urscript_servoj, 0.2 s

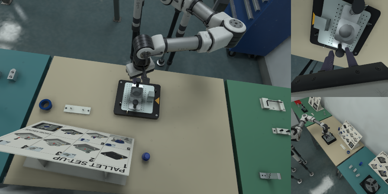R joints -46 96 86 119 83 90 -105, 650 -103 107, 0 0 -100, 52 -85 0, 34. Torso joints 625. Base. Camera 1048 -114 777, -42 7 -90, -8 99 11
servoj([-0.8004, 1.6741, 1.5085, 2.0795, 1.4494, 1.5761, -1.8302])
rq_move(176)
set_torso([0.625])
set_base([0.000, 0.000, 0.0000])

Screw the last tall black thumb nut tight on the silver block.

servoj([-0.8019, 1.6952, 1.5204, 2.0797, 1.4364, 1.5550, -2.3423])
